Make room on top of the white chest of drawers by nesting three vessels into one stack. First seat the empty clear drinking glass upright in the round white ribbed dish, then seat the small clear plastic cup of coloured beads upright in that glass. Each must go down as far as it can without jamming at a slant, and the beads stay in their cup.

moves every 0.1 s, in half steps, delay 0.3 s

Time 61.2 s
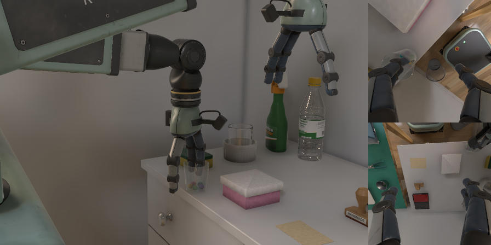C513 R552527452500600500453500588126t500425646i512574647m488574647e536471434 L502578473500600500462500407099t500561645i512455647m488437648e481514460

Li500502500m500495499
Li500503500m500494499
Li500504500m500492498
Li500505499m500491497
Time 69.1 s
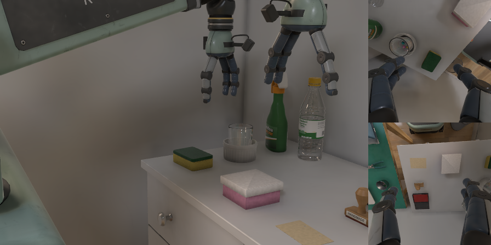C513 R552527452500600500453500588126t500425646i512574647m488574647e536471434 L522544522500600500447500415097t500558645i512443647m488443647e504486505

hold
hold
hold
hold
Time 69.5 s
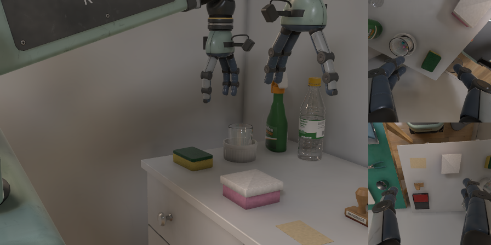C513 R552527452500600500453500588126t500425646i512574647m488574647e536471434 L522544522500600500447500415097t500558645i512443647m488443647e504486505

done
